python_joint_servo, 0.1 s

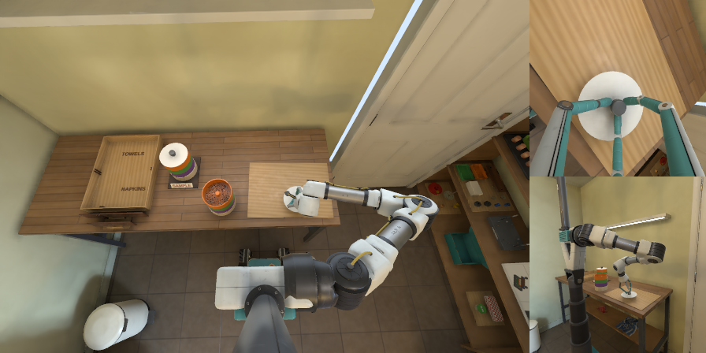R joints 61 59 -93 129 -145 73 -40, 408 -182 66, 43 1 -90, 46 -86 21, 25, tips 0 -19 199, 16 9 199, -17 9 199. Torso joints 525. Base. Camera 34 -12 1168, 41 0 -91, -1 -100 -1
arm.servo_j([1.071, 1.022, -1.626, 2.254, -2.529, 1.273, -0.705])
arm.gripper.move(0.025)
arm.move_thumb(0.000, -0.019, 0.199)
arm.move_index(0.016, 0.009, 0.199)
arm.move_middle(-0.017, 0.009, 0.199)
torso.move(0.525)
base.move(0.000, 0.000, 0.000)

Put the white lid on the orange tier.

arm.servo_j([1.135, 0.906, -1.603, 2.282, -2.447, 1.370, -0.721])
arm.gripper.move(0.010)
arm.move_thumb(0.000, -0.007, 0.195)
arm.move_index(-0.001, 0.000, 0.193)
arm.move_middle(-0.001, 0.000, 0.193)
